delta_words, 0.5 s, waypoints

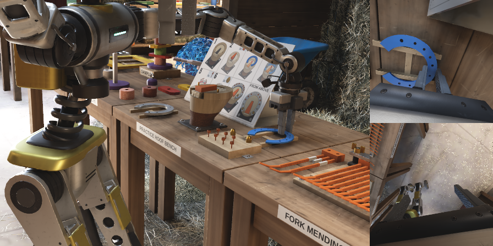R -7 69 674, 0 100 0, -24 0 -97, 110. L 325 427 1358, 0 100 1, 85 0 53, 21. Base. Camera 452, 1 29 96, 100 -4 0

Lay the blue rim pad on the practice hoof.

R away 1 tipaway 0 L up 50 tipnear 1 close 12 B500500500
